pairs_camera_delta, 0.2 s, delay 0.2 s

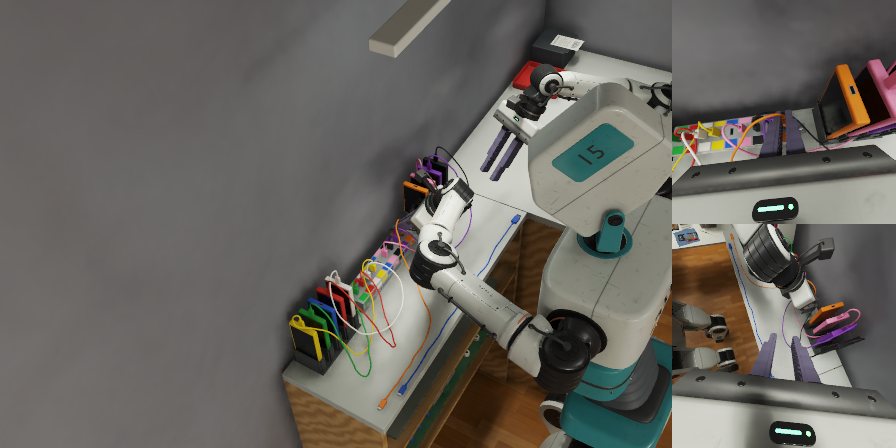R 382 -129 1881, -40 79 47, -49 -62 61, 28. L 168 6 2001, -45 30 84, 55 -65 53, 7. Base. Camera 1544, -11 -68 -72

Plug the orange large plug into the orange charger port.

R: position x=-1 y=+0 z=+1 | L: position x=+3 y=+10 z=+8 rotation rx=-0.2 ry=+0.2 rz=-0.1 grip=-7 | base forward=+0 left=+0 turn_left=+0.0
